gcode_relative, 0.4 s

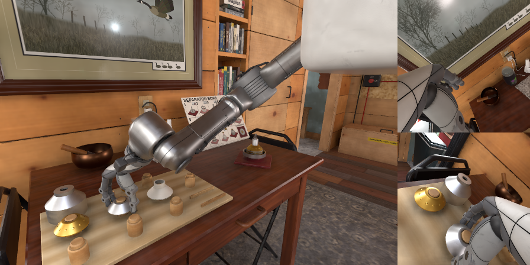R 508 196 37, -1 0 -100, 92 39 -1, 64, tips 12 10 134, 26 89 136, 7 90 135, -11 44 64. L 647 194 603, 0 0 -100, -100 0 0, 104, tips 9 10 133, 25 -112 135, 7 -113 135, -11 -113 131. Camera 25 315 351, 76 -60 -25, -62 -79 0

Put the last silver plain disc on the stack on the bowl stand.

T1 G91 G1 X-0.1 Y-4.2 Z43.7 A0.0 B0.0 C0.0 S48.6
T1 M100 (middle) -0.9 1.1 0.1
T1 M100 (ring) 0.0 0.8 -2.8
